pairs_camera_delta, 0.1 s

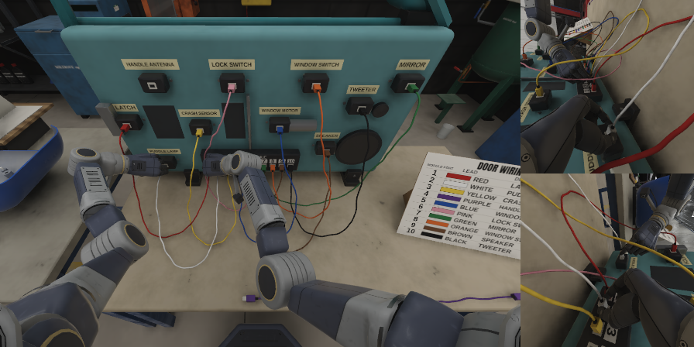R -157 -14 789, -2 -4 100, -100 4 -2, 4, tips 16 33 124, 16 59 125, 7 45 63, -10 43 56, -22 42 51. L -368 -14 788, 4 -3 100, -100 -6 3, 4, tips 17 -34 124, 18 -59 125, 7 -45 63, -10 -43 56, -22 -42 51. Base. Head 0 48. Camera 710, 0 -67 -74

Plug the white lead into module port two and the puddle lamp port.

R: position x=+3 y=-6 z=+4 rotation rx=-0.9 ry=-0.4 rz=-0.7 grip=-4 thumb thumb_x=+3 thumb_y=+30 thumb_z=-13 index index_x=+6 index_y=-29 index_z=-14 middle middle_x=+0 middle_y=+0 middle_z=+0 ring ring_x=+0 ring_y=-1 ring_z=+0 little little_x=+0 little_y=+0 little_z=+0 | L: position x=+1 y=-6 z=+4 rotation rx=-0.9 ry=-0.3 rz=+0.3 grip=-4 thumb thumb_x=+2 thumb_y=-30 thumb_z=-13 index index_x=+4 index_y=+29 index_z=-14 middle middle_x=+0 middle_y=+0 middle_z=+0 ring ring_x=+0 ring_y=+0 ring_z=+0 little little_x=+0 little_y=+0 little_z=+0 | base forward=+0 left=+0 turn_left=+0.0 | head pan=+0.2 tilt=-0.1
